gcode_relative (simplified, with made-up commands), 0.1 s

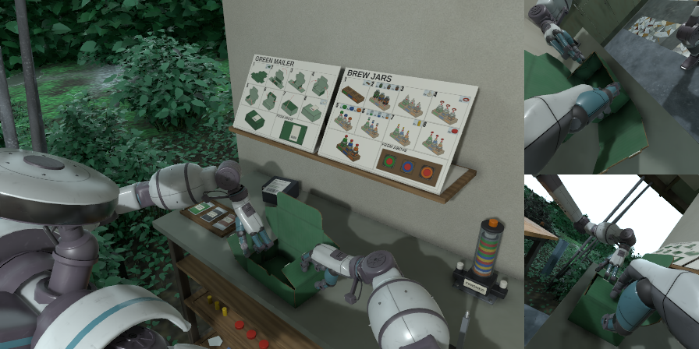R 695 -141 93, 9 52 -85, 14 84 52, 22, tips 22 28 153, 22 87 155, 9 54 93. L 745 145 67, 21 24 -95, 12 96 27, 0, tips 83 -118 99, 33 -100 130, 7 -105 137. Camera -79 -652 918, 67 58 -46, 63 -77 -7

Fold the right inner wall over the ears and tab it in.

T1 G91 G1 X1.1 Y6.5 Z-4.1 A-0.7 B0.2 C-0.2 S24.3
T2 G91 G1 X0.0 Y0.1 Z0.0
